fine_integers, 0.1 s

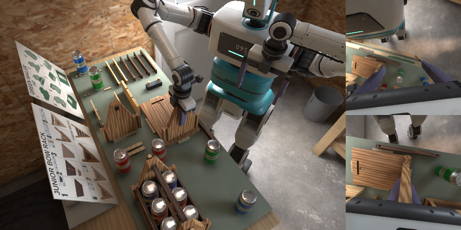R 410 -96 129, 1 0 -100, 40 92 0, 20. L 271 137 334, 0 0 -100, 0 100 0, 128. Base. Camera 945 258 967, -50 -37 -78, -60 80 0
40976,-9570,12931,6422,30668,-28,1986,27076,13679,33360,-35,31383,-22,12800,0,0,0

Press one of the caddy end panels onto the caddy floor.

40901,-9633,12631,6455,30723,-3,14,27266,13670,33370,-33,31403,-21,12800,2,0,2
